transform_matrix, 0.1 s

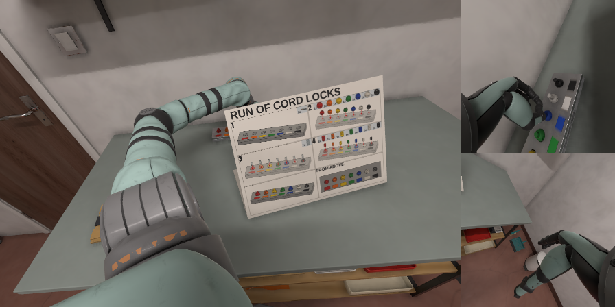R 428 -186 278, -1 0 -100, 100 0 -1, 81, tips 13 -10 103, 18 89 104, 3 90 105. L 457 657 48, 0 -1 -100, -84 -55 1, 0, tips 13 -35 90, 16 -42 91, 6 -38 52. Base. Head 62 39. Camera 105 76 517, 26 69 -68, 88 -46 -13
right matrix: 0.001 1.000 -0.007 0.428 1.000 -0.001 -0.004 -0.186 -0.004 -0.007 -1.000 0.278; gripper: 0.081; thumb: 0.013 -0.010 0.103; index: 0.018 0.089 0.104; middle: 0.003 0.090 0.105
left matrix: 0.548 -0.836 -0.004 0.457 -0.836 -0.548 -0.006 0.657 0.002 0.007 -1.000 0.048; gripper: 0.000; thumb: 0.013 -0.035 0.090; index: 0.016 -0.042 0.091; middle: 0.006 -0.038 0.052
base: 0.000 0.000 0.000
head: 1.091 0.688

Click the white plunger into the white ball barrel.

right matrix: 0.001 1.000 -0.009 0.429 1.000 -0.001 -0.004 -0.185 -0.004 -0.009 -1.000 0.278
left matrix: 0.548 -0.837 -0.005 0.472 -0.837 -0.548 -0.007 0.651 0.003 0.008 -1.000 0.047; thumb: 0.017 -0.051 0.079; index: 0.019 -0.027 0.079
head: 1.089 0.687
